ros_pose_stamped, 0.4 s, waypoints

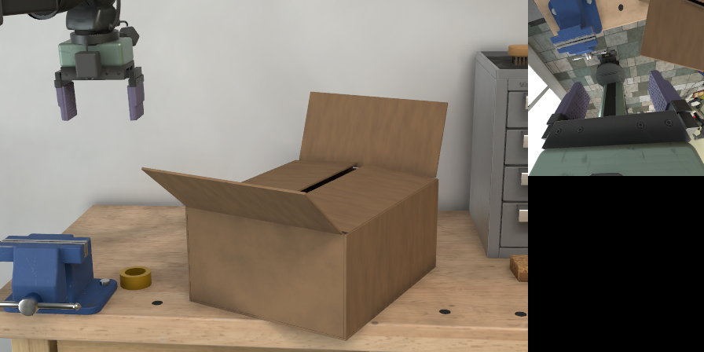R 593 -212 350, 5 -1 -100, -4 -100 1, 94. Camera -601 -600 569, 96 12 -26, 12 -99 -2
pose: {position: {x: 0.5929, y: -0.2124, z: 0.3502}, orientation: {x: 0.999, y: -0.018, z: 0.027, w: 0.007}}
gripper: {position: 0.0940}

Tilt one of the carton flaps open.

pose: {position: {x: 0.5748, y: -0.3173, z: 0.3650}, orientation: {x: 0.968, y: -0.143, z: 0.200, w: 0.049}}
